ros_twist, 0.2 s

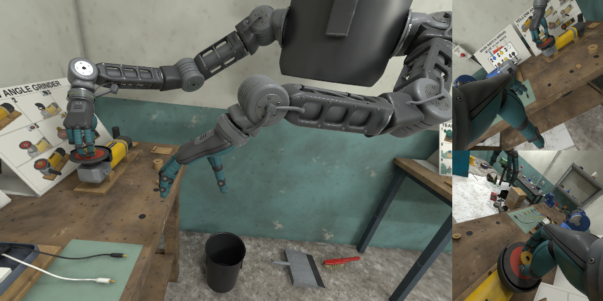R 551 -553 131, 3 1 -100, 74 68 3, 27, tips 15 26 124, 25 68 125, 6 69 125, -10 40 62. L 577 -175 164, 0 0 -100, -46 89 0, 96, tips 15 12 123, 21 -106 124, 4 -106 125, -13 -107 122. Base. Camera 890 15 427, -83 -35 -43, -43 90 10

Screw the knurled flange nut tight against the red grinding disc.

right_twist: {linear: {x: 0.002, y: 0.003, z: -0.001}, angular: {x: -0.01, y: 0.00, z: -1.90}}
right_gripper: {position: 0.013}
right_thumb: {thumb_x: 0.000, thumb_y: 0.000, thumb_z: 0.000}
right_index: {index_x: 0.000, index_y: 0.000, index_z: 0.000}
right_middle: {middle_x: 0.000, middle_y: 0.000, middle_z: 0.000}
right_ring: {ring_x: 0.000, ring_y: 0.000, ring_z: -0.009}
left_twist: {linear: {x: 0.000, y: 0.000, z: 0.000}, angular: {x: 0.00, y: 0.00, z: 0.00}}
left_gripper: {position: 0.096}
left_thumb: {thumb_x: 0.000, thumb_y: 0.000, thumb_z: 0.000}
left_index: {index_x: 0.000, index_y: 0.000, index_z: 0.000}
left_middle: {middle_x: 0.000, middle_y: 0.000, middle_z: 0.000}
left_ring: {ring_x: 0.000, ring_y: 0.000, ring_z: 0.000}
cmd_vel: {linear: {x: 0.000, y: 0.000}, angular: {z: 0.00}}
